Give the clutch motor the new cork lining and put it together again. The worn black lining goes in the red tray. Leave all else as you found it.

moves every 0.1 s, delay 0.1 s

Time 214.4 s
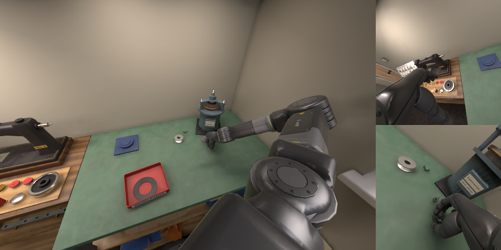C541 R535659386499600500477500597018t515530624i524563626m506563625r490540566l479539559e592559332 L380558300500600500570500428096t515512623i521394624m504394625r487393622l472396602e379531208 E456540

Ri500494500m500495500
Rt500503501i500493500m500495500
Rt500504500i500493499m500494500
Rt500501500i500496499m500499500
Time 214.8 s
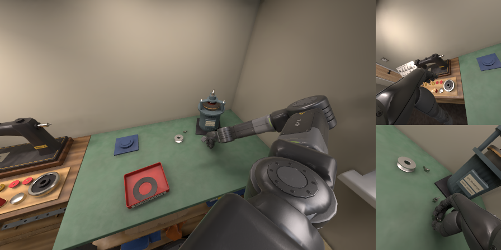C541 R535659386499600500477499597010t515533625i524558626m506558626r490540566l479539559e592559332 L380558300500600500570500428096t515512623i521394624m504394625r487393622l472396602e379531208 E456540

Rt500506498i499496498m500498498r500500499
Rt501511496i498495498m500496497r500500497l500500498
Rt501514495i498494497m500494496
Rm499494498r500500497l501500497
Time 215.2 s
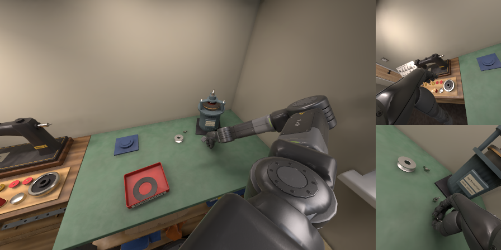C541 R535659386499600500477500597008t515534624i524556626m506557625r490540565l479539559e592559332 L380558300500600500570500428096t515512623i521394624m504394625r487393622l472396602e379531208 E456540

Ri498492498m499494498r500500497
Rl501501498
R501495499500501499500r500500497l500500498
R502486499500503499500
